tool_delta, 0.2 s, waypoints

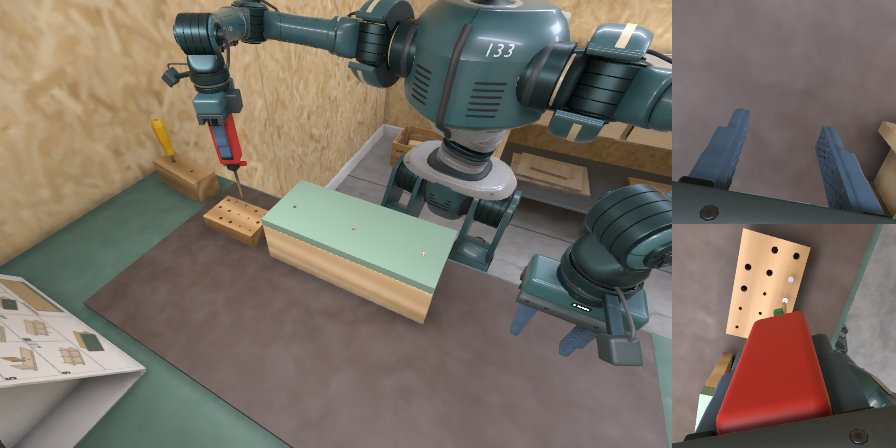R -235 353 611, -2 100 1, 1 -1 100, 42. L 272 421 211, 0 100 0, -87 0 48, 51. Base. Camera 1429, -1 70 72, 100 2 0

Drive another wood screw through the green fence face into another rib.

R499501504500500500490 L500500500 B500500500
